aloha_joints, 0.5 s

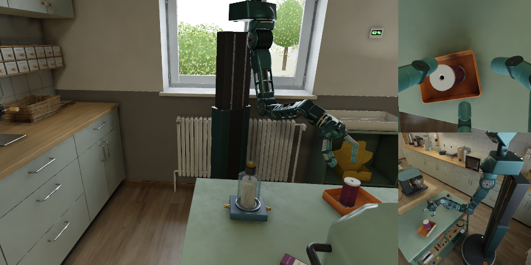R joints 11 13 96 31 -48 129, 617 -58 206, 50 -9 -86, -79 -45 -42, 74, tips 0 -45 153, 38 22 152, -39 23 153. Torso joints 812. Base. Camera 1042 -959 640, -80 49 -35, 53 85 0
[0.190, 0.232, 1.672, 0.544, -0.846, 2.258, 0.50, 0.000, -0.045, 0.153, 0.038, 0.022, 0.152, -0.039, 0.023, 0.153, 0.812, 0.000, 0.000, 0.000]

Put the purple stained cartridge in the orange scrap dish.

[0.332, 0.160, 1.736, 0.731, -0.882, 2.000, 0.50, 0.000, -0.045, 0.153, 0.039, 0.022, 0.152, -0.039, 0.022, 0.153, 0.812, 0.000, 0.000, 0.000]
